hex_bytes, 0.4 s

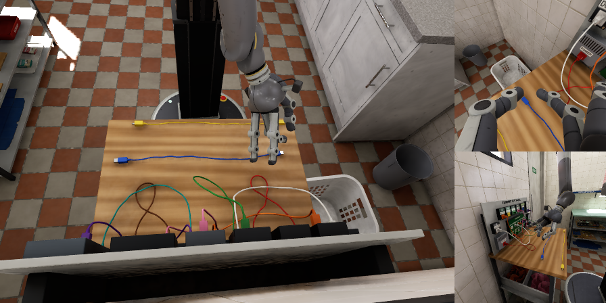R 234 601 400, 57 73 -37, -56 1 -83, 24, tips 0 -25 176, 30 122 159, 0 23 178, -30 124 157. Camera 1565, 10 88 47, 99 -11 0

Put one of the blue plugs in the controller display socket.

54D794877A6B7F6568D67800800800800800800800800800800800800
